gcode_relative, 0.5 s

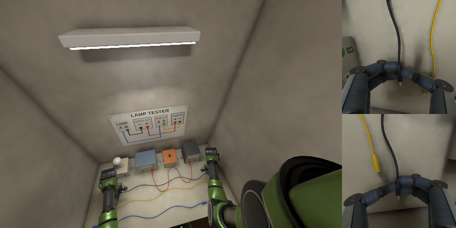R 384 -381 886, 8 -2 -100, 100 2 8, 5, tips 0 -13 127, 12 8 130, -12 9 130. L 398 290 885, 13 0 -99, -99 10 -13, 4, tips 0 12 127, 12 -9 130, -12 -9 130. Base. Camera 117 -19 1843, 71 -16 -68, -22 -98 0

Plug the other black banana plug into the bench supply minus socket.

T1 G91 G1 X12.3 Y125.6 Z22.1 A0.2 B-3.8 C25.3 S0.0
T2 G91 G1 X8.6 Y-9.8 Z24.1 A-5.1 B-4.2 C-22.3 S0.0
